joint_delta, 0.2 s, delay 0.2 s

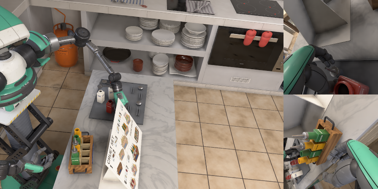R joints -51 66 23 126 120 -37 52, 323 -194 139, -2 100 -7, 68 -4 -74, 30, tips 15 24 125, 21 70 125, 4 69 125, -12 70 122, -28 72 109. L joints 83 67 -107 93 104 -31 -31, 495 284 44, -1 1 -100, -71 71 1, 38, tips 14 -20 124, 24 -73 125, 7 -73 125, -10 -40 66, -22 -39 59. Torso joints 350. Base. Camera 917 -818 1232, -19 73 -66, 94 32 9

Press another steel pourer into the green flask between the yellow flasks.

R501500499500500500500501t500500500m500500500r500500500l500499500 L496498500497500505498494t501497500i500504500m500504500r500500500l500500500 B500500500
